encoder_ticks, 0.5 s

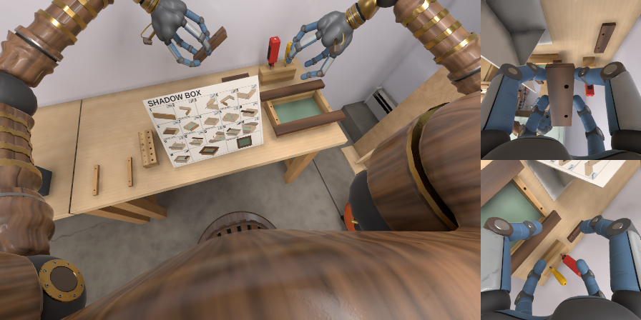R joints 83 78 -78 111 103 -76 18, 636 -395 284, 27 50 -82, 94 5 35, 97, tips 0 -58 179, 58 0 179, 0 58 179, -58 0 179. L joints 27 83 -76 79 108 -79 -90, 755 -47 305, -13 -59 -80, 74 49 -47, 64, tips 0 42 178, 42 -3 178, 2 -41 177, -42 2 177. Torso joints 321. Base. Camera 96 -18 743, 40 -11 -91, -26 -97 0
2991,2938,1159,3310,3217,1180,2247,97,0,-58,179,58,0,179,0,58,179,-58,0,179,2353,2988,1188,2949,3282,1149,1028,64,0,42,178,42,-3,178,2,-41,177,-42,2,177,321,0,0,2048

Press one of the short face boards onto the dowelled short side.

2980,2823,1214,3384,3275,1293,2227,97,0,-58,179,59,0,179,0,59,179,-59,0,179,2413,2902,1292,2972,3417,1146,932,49,0,30,173,25,10,171,-9,-28,172,-28,-9,171,321,0,0,2048
